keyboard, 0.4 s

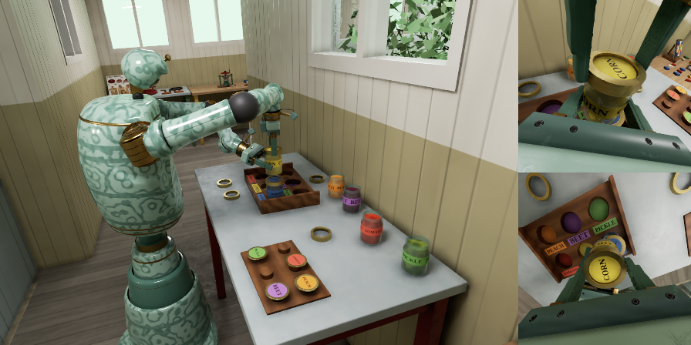R 27 431 1223, -1 100 1, 6 1 -100, 70. L 26 492 1224, 85 34 -40, -43 0 -90, 66. Base. Camera 662, -2 40 92, 100 6 0

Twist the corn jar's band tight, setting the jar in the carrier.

R> e7 x7 L> x11
